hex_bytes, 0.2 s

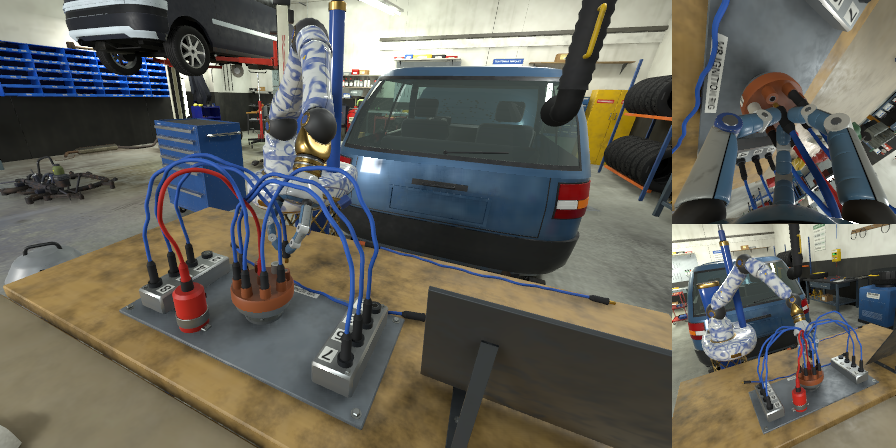R -88 280 533, -22 87 -45, -45 -50 -74, 11, tips 0 -13 144, 12 7 144, -13 7 145. Base. Camera 432, 1 39 92, 100 -3 0

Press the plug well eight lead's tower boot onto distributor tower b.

803802805800800800FFF8008008007F08077F380280F7FF800800800
